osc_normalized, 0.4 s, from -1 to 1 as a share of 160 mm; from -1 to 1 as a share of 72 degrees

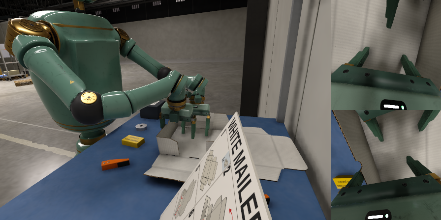R 468 -30 46, -6 17 -98, 100 0 -6, 110. L 519 45 18, 0 -41 -91, -100 -1 0, 90. Base. Camera 677 -672 377, -35 88 -33, 93 35 -6

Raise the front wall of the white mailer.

[0.000, -0.001, -0.146, 0.001, 0.020, -0.006, -1.00, 0.000, 0.000, 0.000, 0.000, 0.000, 0.000, -0.63, 0.000, 0.000, 0.000]
